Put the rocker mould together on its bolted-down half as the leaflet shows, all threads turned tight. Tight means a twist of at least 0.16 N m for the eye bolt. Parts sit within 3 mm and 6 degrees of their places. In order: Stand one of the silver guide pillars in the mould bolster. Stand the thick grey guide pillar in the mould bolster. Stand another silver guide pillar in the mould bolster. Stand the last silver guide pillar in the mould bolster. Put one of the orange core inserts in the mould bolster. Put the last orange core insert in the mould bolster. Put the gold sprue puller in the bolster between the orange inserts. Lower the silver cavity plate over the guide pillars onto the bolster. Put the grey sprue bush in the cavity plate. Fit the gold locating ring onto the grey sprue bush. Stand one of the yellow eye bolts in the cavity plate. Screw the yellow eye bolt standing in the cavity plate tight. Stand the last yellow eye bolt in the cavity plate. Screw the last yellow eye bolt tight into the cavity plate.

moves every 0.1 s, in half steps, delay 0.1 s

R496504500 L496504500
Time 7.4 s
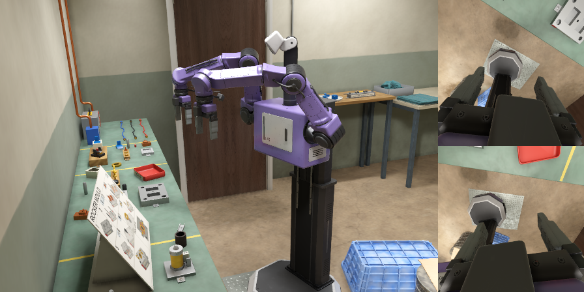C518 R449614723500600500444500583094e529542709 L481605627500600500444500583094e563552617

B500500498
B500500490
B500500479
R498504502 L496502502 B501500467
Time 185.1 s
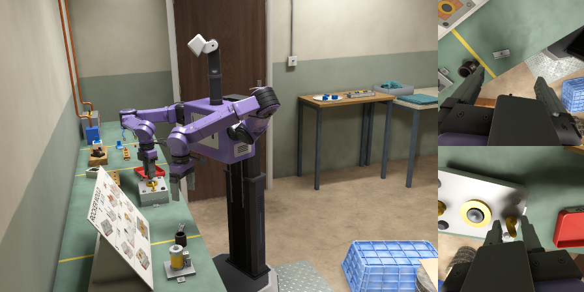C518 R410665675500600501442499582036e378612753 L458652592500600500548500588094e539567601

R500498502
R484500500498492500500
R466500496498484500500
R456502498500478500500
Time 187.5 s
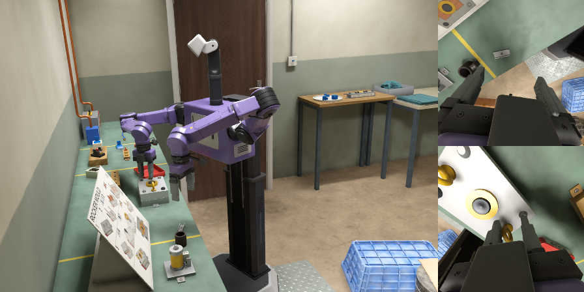C518 R406665671500600501403500523037e378617750 L458652592500600500548500588094e539567601

R468500500498478500500
R470500514498478500500
R474502528500476500500e502518524
R486502540500476500500
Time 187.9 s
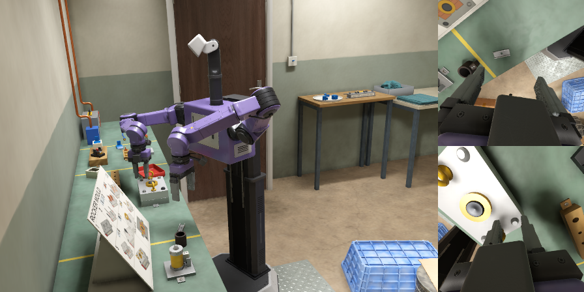C518 R401665672500600501400500510037e378618753 L458652592500600500548500588094e539567601

R496500546500476502500
R508500546500476502500
R516500540500476500500
R526502528500476500500
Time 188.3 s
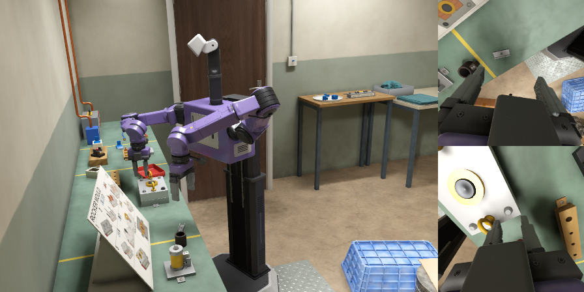C518 R401664679499600500400499496036e378619760 L458652593500600500548500588094e539567601

R532502516502476500500
R538502500502476500500
R540500488502476500500e498514462
R538500472500476500500
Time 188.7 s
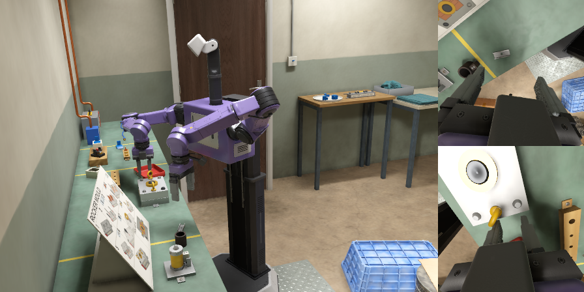C518 R405665680499600501401499484036e378619761 L457652592500600500548500588094e539567601

R532500462500476500500
R524500450500476500500
R516500446500476500500
R506502448500476500500
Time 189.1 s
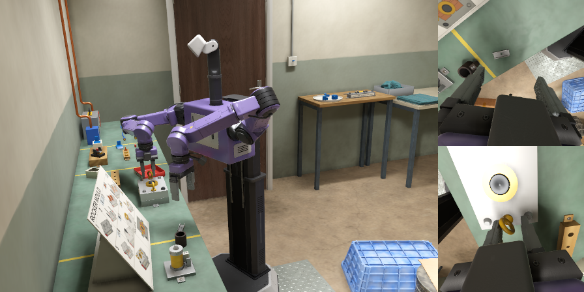C518 R409665674499600501405500470036e378621753 L457652593500600500548500588094e539568601

R494502458498476500500e508520456
R482500470498476500500e508522470
R474500480498476500500
R468500494500476500500
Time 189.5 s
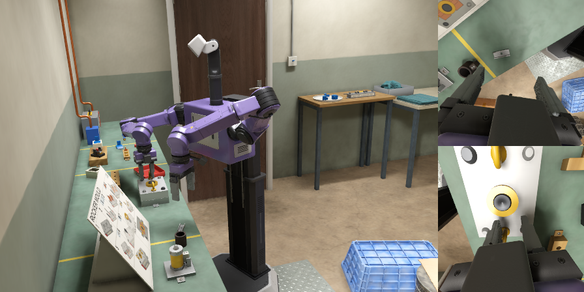C518 R408665667500600501410500457037e379622746 L458652593500600500548500588094e539567601

R466502506500476500500
R468502522500476500500
R472502534500476500500
R478500540500476502500
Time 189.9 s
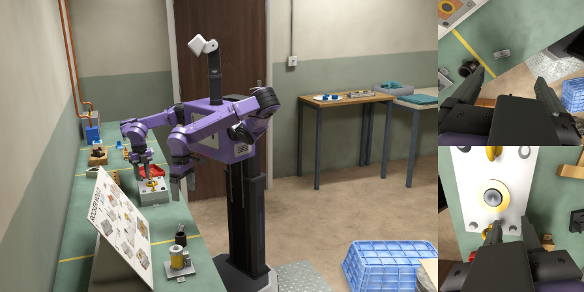C518 R403665668500600501417501445036e379624747 L458652592500600500548500588094e539567601

R490500542500476500500e502516530
R506500536500476500500
R518500530500476500500
R530500520500476500500
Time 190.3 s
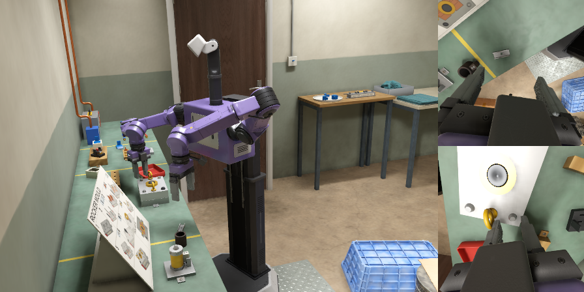C518 R401665675500600501427500432036e379626755 L458652592500600500548500588094e539567601

R536500514500478500500
R530500508500484500500
hold
R510502500
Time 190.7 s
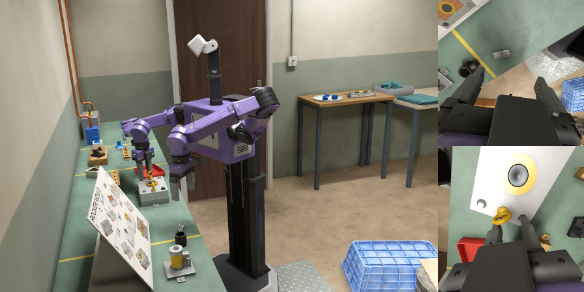C518 R405665677500600500434500425036e379626755 L457652593500600500548500588094e539567601

hold
hold
hold
R520500492500492500500
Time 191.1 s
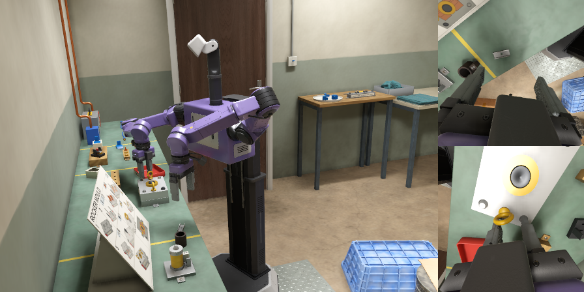C518 R405665677500600500434500425036e379626755 L457652592500600500548500588094e539567601

R536500482500484500500
R546500472500478500500
R546500464500478500500e508516440
R534500460500478500500
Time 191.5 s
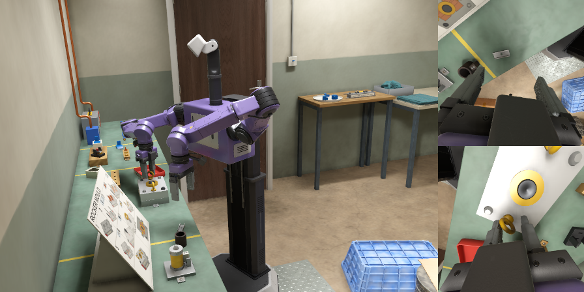C518 R411665673500600501443500418037e380626749 L458652592500600500548500588094e539567601

R522502460500478500500
R506502464500476500500
R494502468500476500500
R480500476498476500500
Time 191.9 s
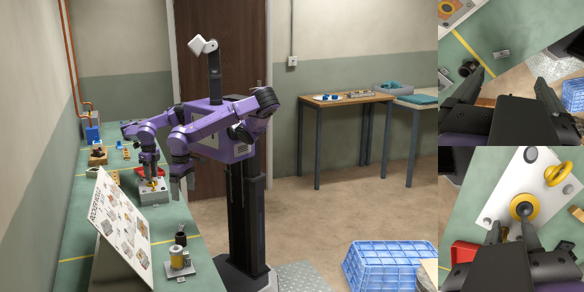C518 R413665667500600501454501411037e381628742 L458652593500600500548500588094e539567601

R470500484498476500500
R462500498498476500500e504522508
R458500510500476500500e504520512
R460502520500476500500
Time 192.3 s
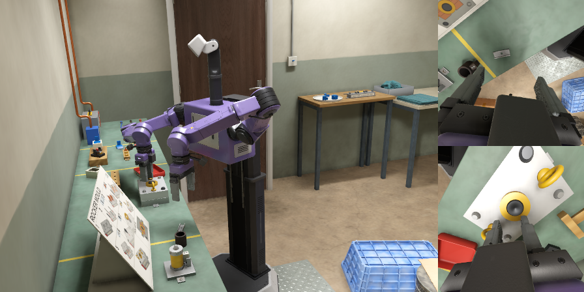C518 R408665665500600501465501406037e381629742 L458652592500600500548500588094e539567601

R470502526500476500500
R484502530500476502500
R498500534500476502500
R512500534500476500500
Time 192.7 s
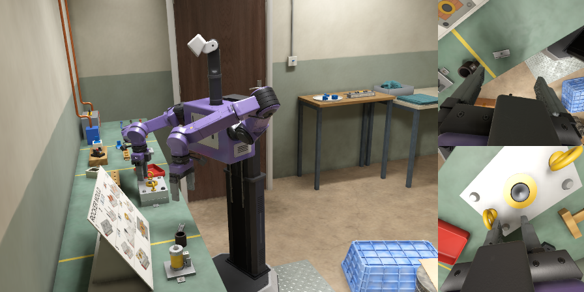C518 R403665669500600500481500402036e381631748 L458652592500600500548500588094e539567601

R524500532500476500500
R538500520500476500500
R546502510500478500500e506514482
R540506510502484500500e506516484
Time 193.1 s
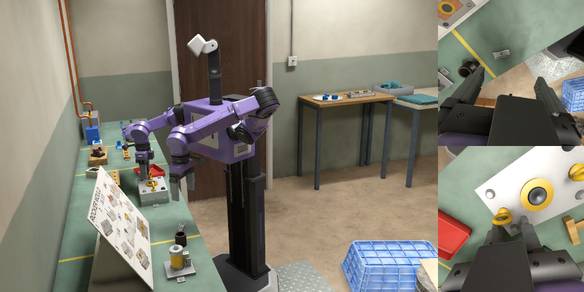C518 R406665673499600500493500400036e381631751 L457652593500600500548500588094e539567601

R528510516
R514508516
hold
hold
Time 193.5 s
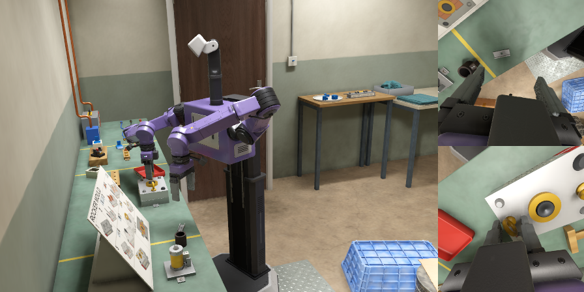C518 R411666675499600501498501400036e381633751 L458652592500600500548500588094e539567601

R502502502500500500464
hold
hold
hold
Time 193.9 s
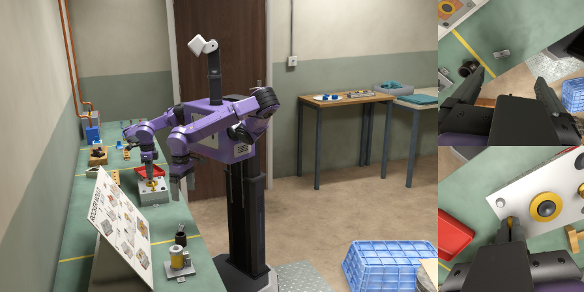C518 R411666675500600501498501400008e381633751 L458652592500600500548500588094e539567601

R502500502500506500500
R502500502500546500500
R502502502500590500500e492474500
R502502502500624500500e490466500
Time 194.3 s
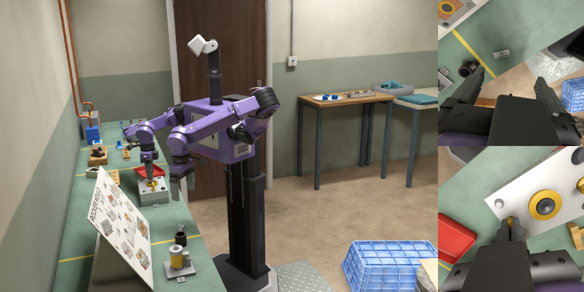C518 R411666675500600500477500403008e381631752 L458652592500600500548500588094e539567601

R502502502500638500500e492464496
R502502502500644502500e492464496
R502502502500640502500
R502502500500620500500e494470496
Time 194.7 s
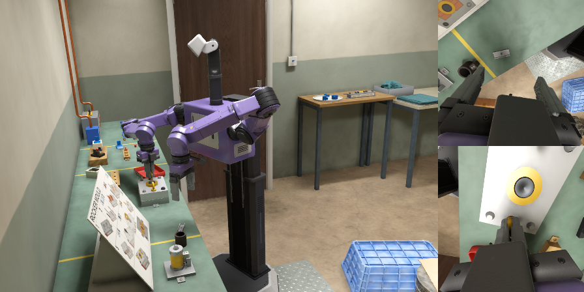C518 R411666675500600500414500449008e379624753 L458652592500600500548500588094e539567601

R502500500500594500500
R502500500500558500500
hold
hold
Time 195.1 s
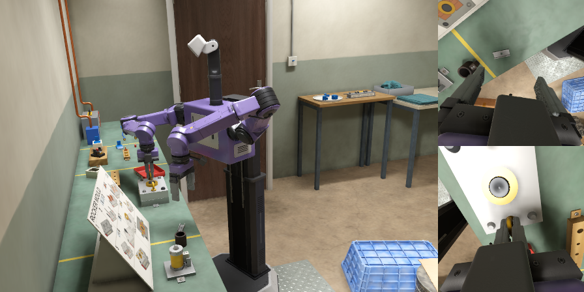C518 R411666675500600500401500485010e378621753 L458652592500600500548500588094e539568601

hold
hold
R502500500500508500516
hold
hold
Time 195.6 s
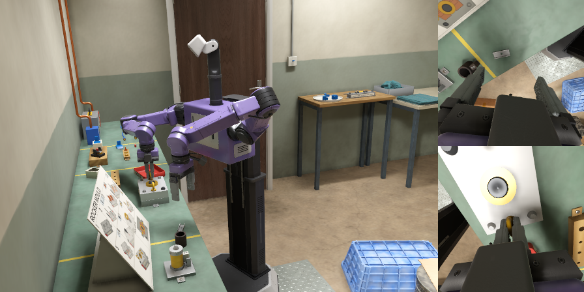C518 R411666675500600500401500487026e378620753 L458652592500600500548500588094e539568601

hold
R502500502
R502486502
R502468502e500488488
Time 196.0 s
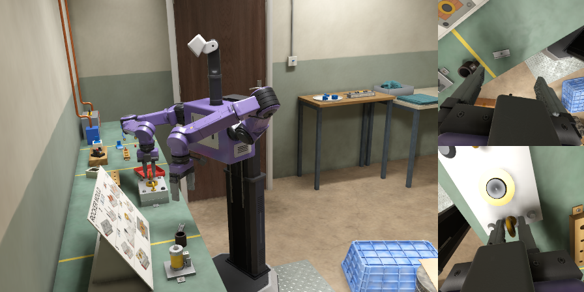C518 R410666675500600500401500489026e378620753 L458652592500600500548500588094e539568601

R498446504e498474492
R488434510e498468500
R456440528e498470532
R426454546500500500540e502486558
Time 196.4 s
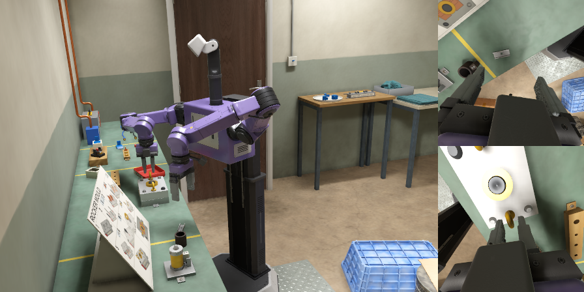C518 R409657676500600500401500490026e378614755 L458652592500600500548500588094e539567601

R402472562500500500540
R396486566500500500540
R412496556500500500532
R438498538
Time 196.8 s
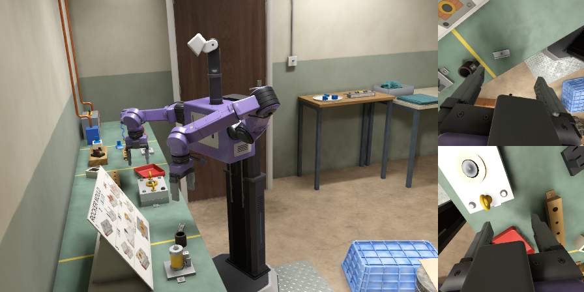C518 R393652686500600500401500489086e379613770 L457652593500600500548500588094e539567601

R466500520
hold
hold
hold
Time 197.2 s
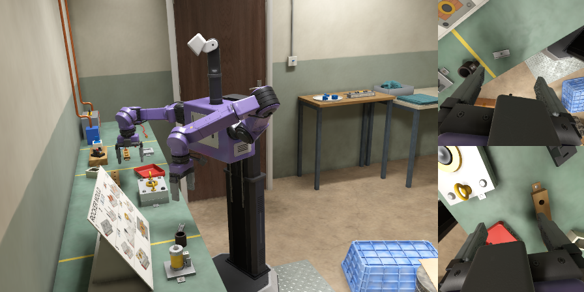C518 R387652689500600500401500489094e380613773 L458652592500600500548500588094e539567601

hold
R504500502
hold
hold
